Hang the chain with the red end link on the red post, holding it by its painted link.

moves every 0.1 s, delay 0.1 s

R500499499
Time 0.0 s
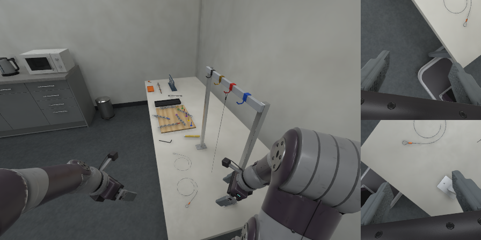C535 R541648332464590524547495588094e542541280 L444635326524590535585498447094e441539253

L500500499 B500503500
B500512500
L498499499 B500524500
B500535499
R495498499 B500546499
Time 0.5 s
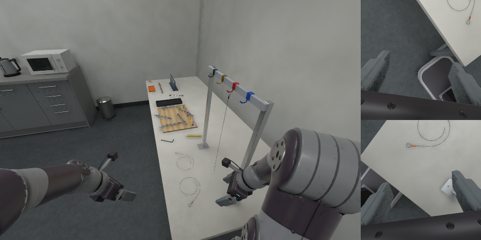C535 R540649331463590524547496588094e542541280 L443635325524591535585498447094e441539253

B500554499
B500560499
B500564499
B500566499
B500566499
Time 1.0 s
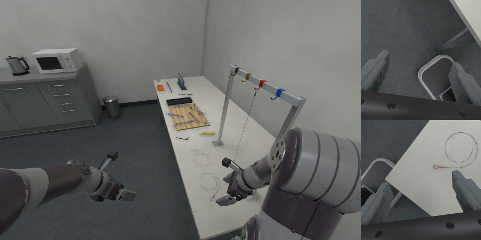C535 R541648332464590524547496588094e545541281 L444635326524590535585498447094e445539254

B500563499
B500558499
B500551500
B500541500
B500531499
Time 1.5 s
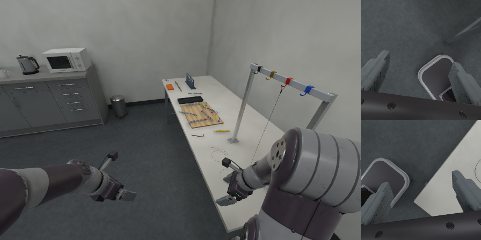C535 R541648332464590524547495588094e546541281 L444635326525590535585497447094e445539254

B500519499
hold
B502502499
B504503497
B506506495
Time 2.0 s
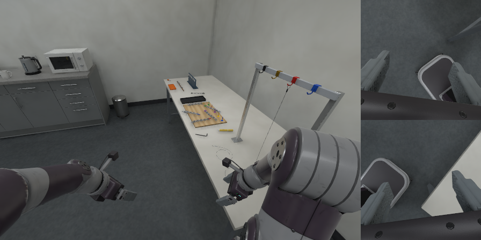C535 R541648332464590524547495588094e542541281 L444635326524590535585498447094e441539253

B508509493
B511511491
B514514488
B516516486
B519518484
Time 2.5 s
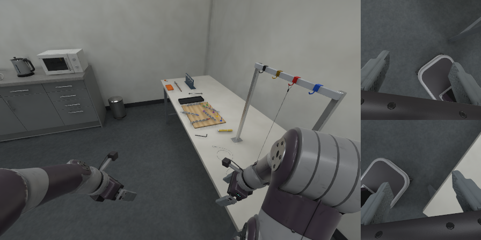C535 R541648332464590524547495588094e543541280 L444635326524590535585498447094e442539253

B521520482
B523523481
B525525479
B528527476
B530529474
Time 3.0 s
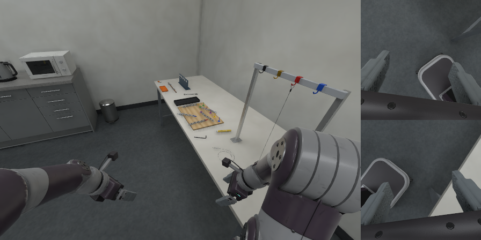C535 R541648332464590524547495588094e543541280 L444635326524590535585498447094e443539252

B532532473
B534534471
B536535470
B539537468
B540538466
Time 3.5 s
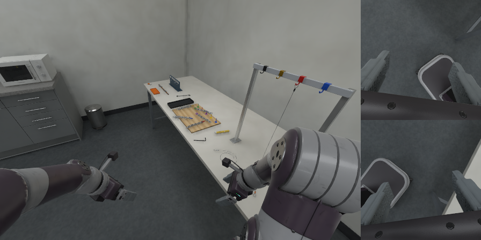C535 R541648332464590524547495588094e544541280 L444635326524590535585498447094e444539252

B542540465
B544542463
B545543462
B546544461
B548545460
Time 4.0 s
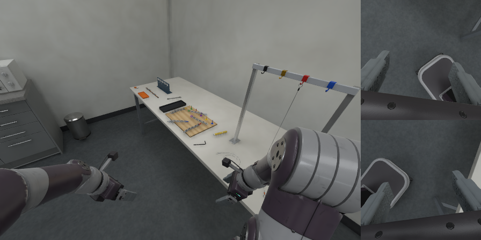C535 R541648332464590524547495588094e545541280 L444635326524590535585498447094e444539251

B549547459
B550548458
B551548457
B553550456
B554550456
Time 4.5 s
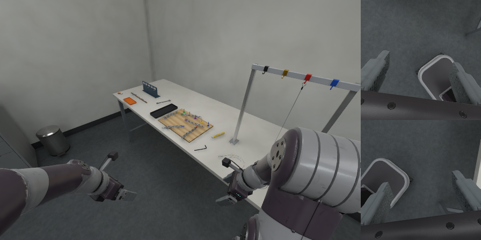C535 R541648332464590524547495588094e545541280 L444635326524590535585498447094e445539251

B555551455
B555552454
B555552454
B555552454
B556553453
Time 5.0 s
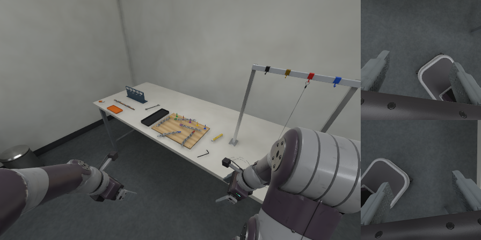C535 R541648332464590524547495588094e545541280 L444635326524590535585498447094e445539251

R500500500 B557553453
B557553453
B557553453
B557553453
B555552454
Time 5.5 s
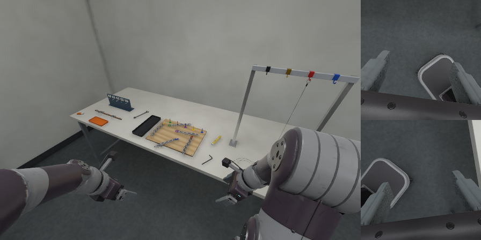C535 R541648332464590524547495588094e545541279 L444635326524590535585498447094e445539250

B554552454
B555552454
B555551454
B554550455
B552550456
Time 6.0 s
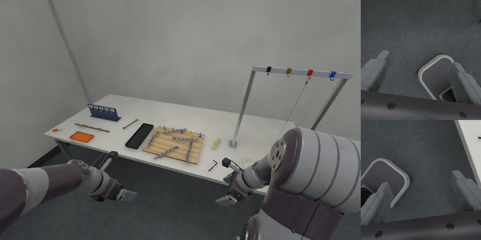C535 R541648332464590524547495588094e545541280 L444635326524590535585498447094e445539251

B551549458
B550547459
B550546459
B548545460
B546544461
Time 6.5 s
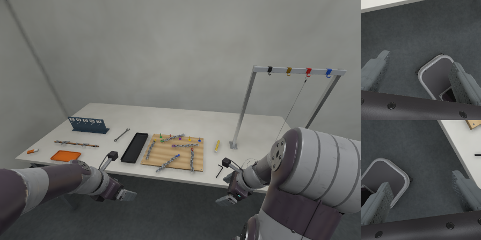C535 R541648332464590524547495588094e545541280 L444635326524590535585498447094e445539251

B545543462
B543542464
B541540465
B539538467
B538536468
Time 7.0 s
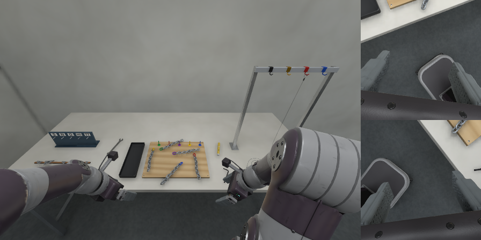C535 R541648332464590524547495588094e545541280 L444635326525590535585497447094e444539251

B536534470
B533532472
B531530474
B530529475
B527527477
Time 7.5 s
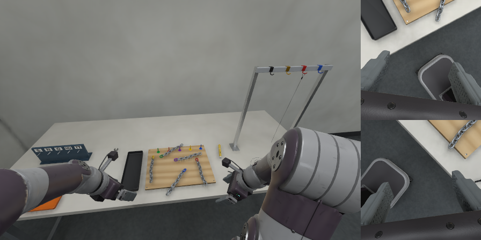C535 R541648331464590524547495588094e544541280 L444635326524590535585498447094e443539252

B525524479
B522522481
B519520483
B517517485
B516515487
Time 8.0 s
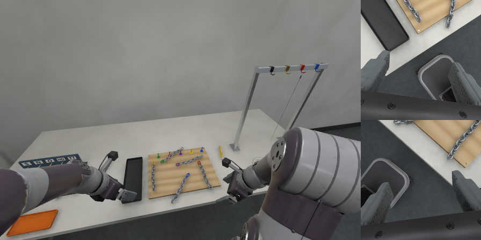C535 R541649331464590524547496588094e542541280 L444636326525590535585497447094e442539253

B513513489
B510510491
B508508493
B505505496
B503503498
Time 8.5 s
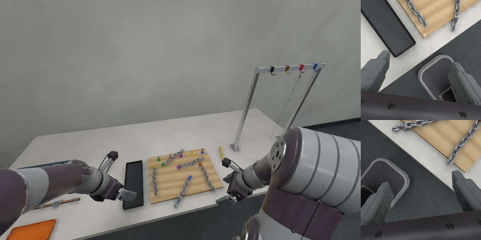C535 R541648331464590524547495588094e543541280 L444635326524590535585498447094e442539253

hold
hold
hold
R498502509500504500500
R496505520500509500500
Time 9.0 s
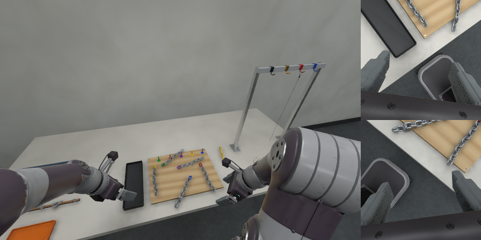C535 R541649332464590524548495588094e542541281 L444635326524590535585498447094e441539253

R495508531499513501500
R494510538499516501496
R493511542500518501500
R493510544501518501492
R493510545500518501500
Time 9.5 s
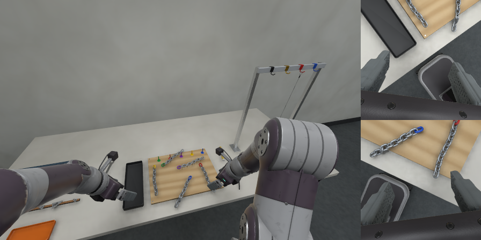C535 R538654351470590531570498572082e543545292 L444635326524590535585498447094e441539253

R493511546500519501491
R493513547501519500500
R492515548501518500496
R492518548501516501500
R492521546501515501500
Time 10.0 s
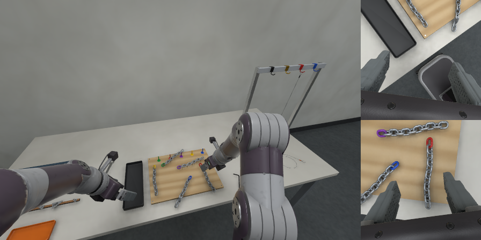C535 R534663376481591538589499545069e541553311 L444635326524590535585498447094e441539253

R492522541501512500500
R493521535501509500500
R495517528501507500500
R496512520501505501500
R497506511
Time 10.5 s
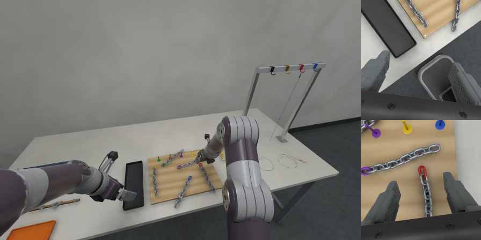C535 R531675394488591540596500529069e537566327 L444635325524590535585498447094e442539253

R499501504501501500500
hold
hold
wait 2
R499498499
hold
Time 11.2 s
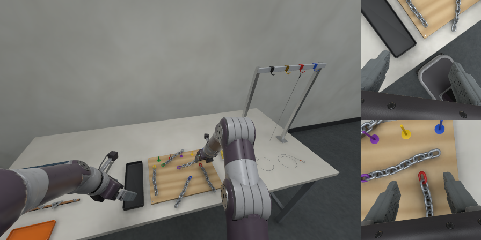C535 R531676396488590541596500527069e536568329 L444635326524590535585498447094e441539253

hold
hold
R496506503500498500461
R491513507500495500500
R490517508500494500500
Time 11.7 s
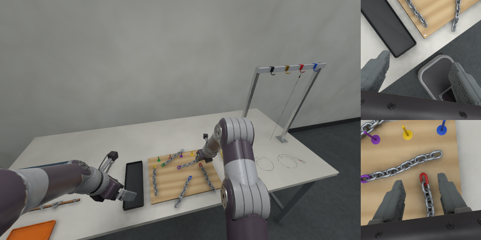C535 R529677397487590541596500529037e536569330 L444635326524590535585498447094e441539253

R492518507501495500500
R495516503
R498513500500499500500
R500510500
R500509500
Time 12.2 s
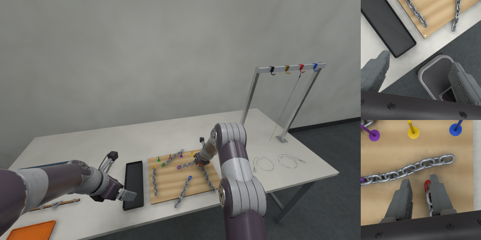C535 R526687400485590540594500535030e535577335 L444635326524590535585498447094e442539253

R500508499
R500506500
R500505500
R500505500
R500504500
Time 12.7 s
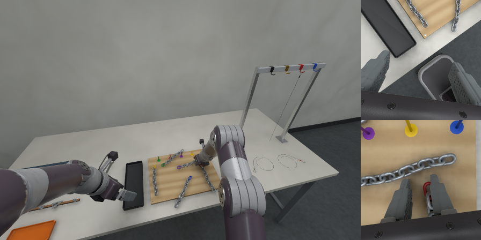C535 R527690401485590541594500535031e535581337 L444635326524590535585498447094e441539253

R500503499
R500502499
R501501500
R501500500
R500499500
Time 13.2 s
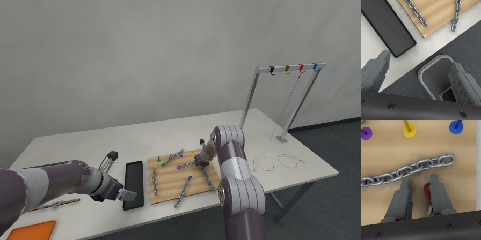C535 R527691401485590540594500535030e535582337 L444635326524590535585498447094e442539253

R500498500
R500497499
R500496499
R500496499
R501496499
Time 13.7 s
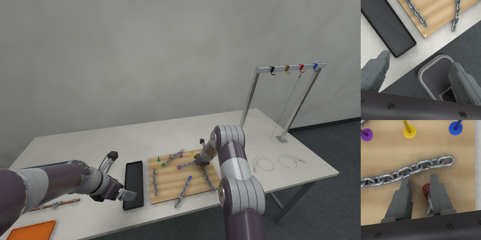C535 R527690401485590540594500535030e535581337 L444635326524590535585498447094e442539253

R502497499500499500500
R506499498500492500500
R509501497500485500500
R506504497501484500500
R501507497500486500500
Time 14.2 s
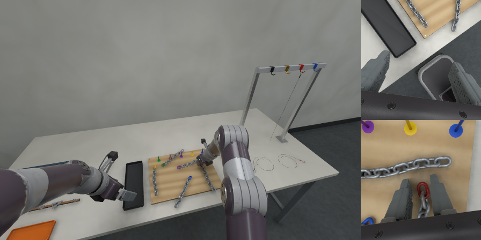C535 R530690400479590538588500548030e538581337 L444635326524590535585498447094e442539253

R499504499500492500500
R500501499
R500499499
hold
R500499499500500500484
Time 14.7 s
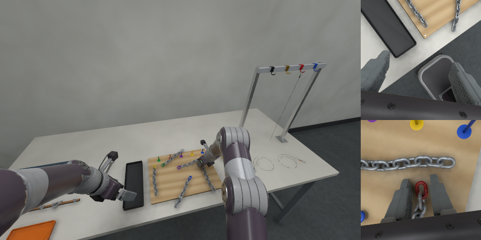C535 R530692400476590535582500557030e540584338 L444635326524590535585498447094e442539253

hold
hold
hold
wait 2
R500490497500500500490
R502481496
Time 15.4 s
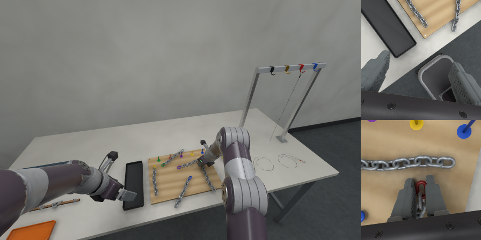C535 R530691400476590535582500557019e540584338 L444635325524590535585498447094e441539253

R503475495
R503471494500501500500
R503463493
R504455492
R505449490500501500500
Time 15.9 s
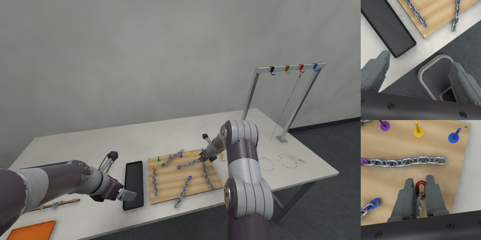C535 R531675398476590536583500556019e541573332 L444635325524590535585498447094e441539253

R504448489
R497450488
R488456487499501500500
R481463486500501501500
R475470486500501501500
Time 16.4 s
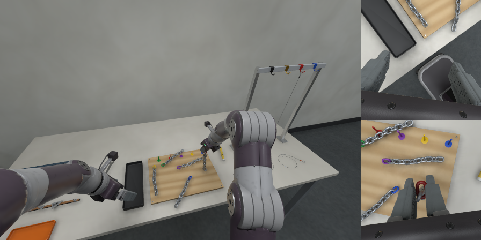C535 R529651392477590537584500554019e539556318 L444635326524590535585498447094e441539253

R467477485
R458483484500501500500
R452490484501501501500
R449497484
R453507485501500501500
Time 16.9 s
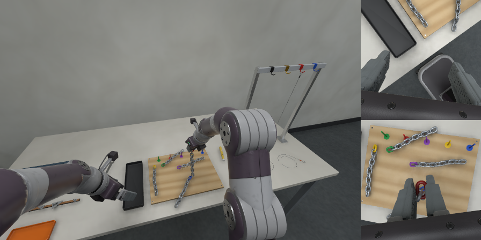C535 R509642385477589538585499552019e531549307 L444635326524590535585498447094e442539253

R458516487
R464522490
R471526494501500501500
R477532501501501502500
R482538509
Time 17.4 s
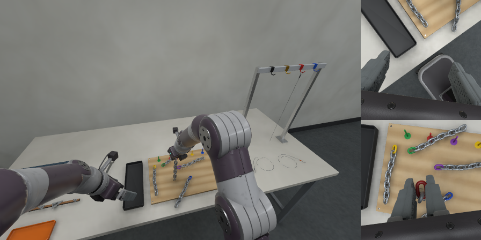C535 R489653380477589539585499552019e520552309 L444635326524590535585498447094e442539253

R489540518
R493539525
R495531530
R496525532
R496518530
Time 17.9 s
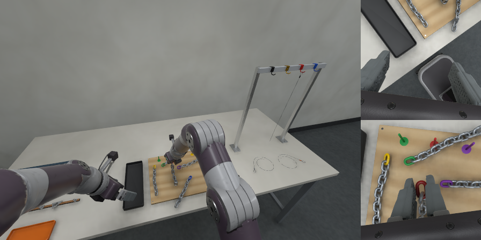C535 R484673392476589539586500552019e514568324 L444635326524590535585498447094e442539253

R497513526
R497507522
R498502519
R499500511
hold
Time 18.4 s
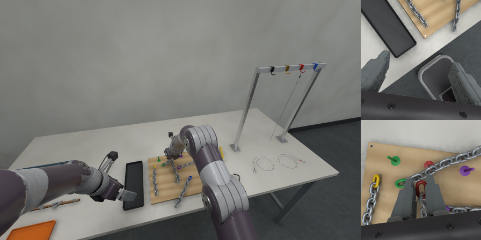C535 R482678404476589540586500552019e512579333 L444635325524590535585498447094e442539252

hold
hold
R501499499
R500499503
R499500509
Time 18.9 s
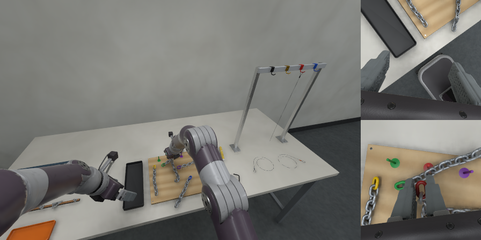C535 R482678405476588540586500552019e512580333 L444635325524590535585498447094e442539253

R499502514
R498504516
R498504515
R498502512
R499501508
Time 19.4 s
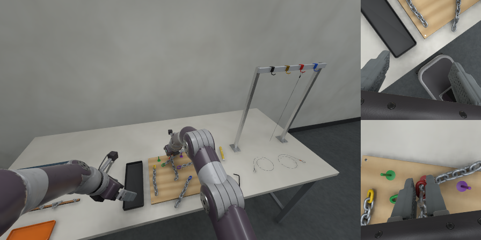C535 R481681412476589539586500552019e512586336 L444635325524590535585498447094e442539252

hold
hold
hold
hold
hold
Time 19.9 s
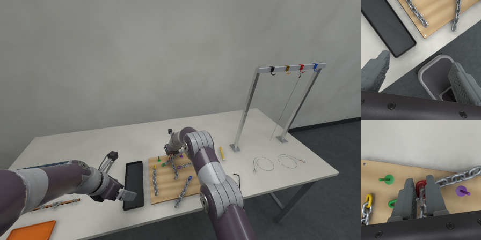C535 R481681414476588540586500552019e512588337 L444635325524590535585498447094e442539252

hold
hold
R501499499
R501501499
R501502499
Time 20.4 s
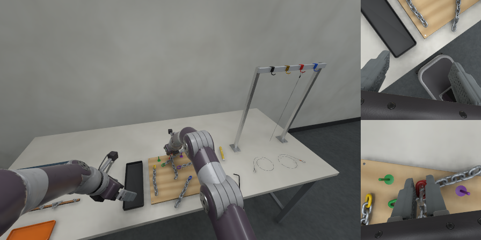C535 R481681414476588540586500552019e512588337 L444635325524590535585498447094e442539252

R501504499
R501504499
R501505499
R500505499
R500505499
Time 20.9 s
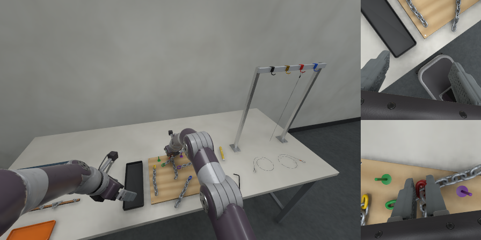C535 R481684414476589540586500552019e512590338 L444635325524590535585498447094e442539252

R500504499
R501504499
R501504499
R500505500
R500503500
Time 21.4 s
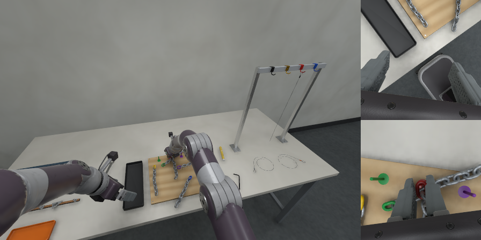C535 R481687414476589540586500552019e512592339 L444635325524590535585498447094e442539253

hold
hold
hold
hold
hold
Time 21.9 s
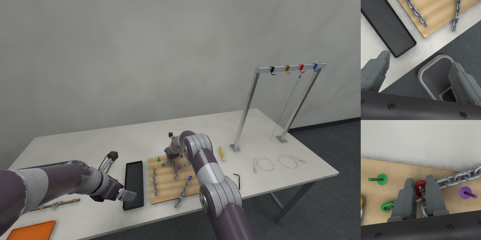C535 R481688414476588540586500552019e512593339 L444635325524590535585498447094e442539253

R500499499500500500510
R500499499500500500509
hold
R501492498
R502483497
R504473494
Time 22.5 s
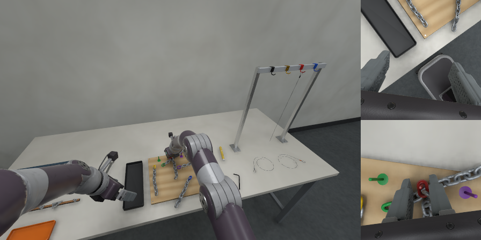C535 R481687414476589540586500552028e512592339 L444635325524590535585498447094e442539252

R506466490
R509463485
R512465480
R512472480
R510478483
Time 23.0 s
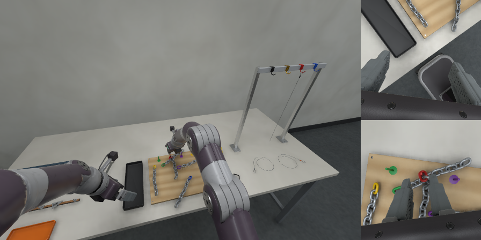C535 R485670408476588540586500551028e515576332 L444635325525590535585497447094e442539253

R506486489
hold
R501499498
hold
hold
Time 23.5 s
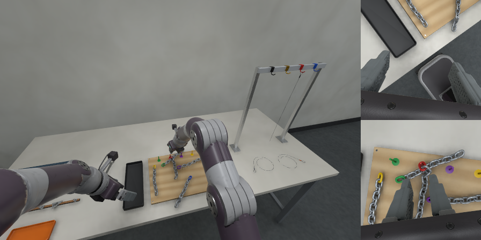C535 R488664403476588540586500552028e517569328 L444635326524590535585498447094e442539253

hold
hold
hold
hold
hold
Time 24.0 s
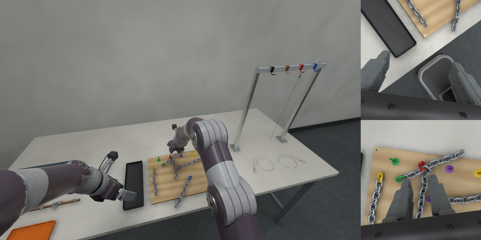C535 R488664403476589540586500552028e517569328 L444635326524590535585498447094e442539253

hold
hold
hold
hold
hold
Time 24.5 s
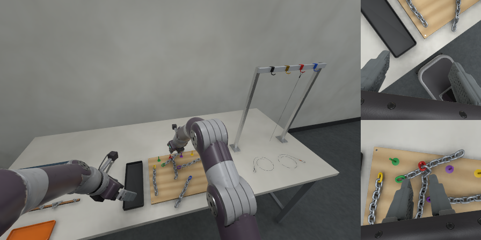C535 R488664403476589540586500552028e517569328 L444635326524590535585498447094e442539253

done
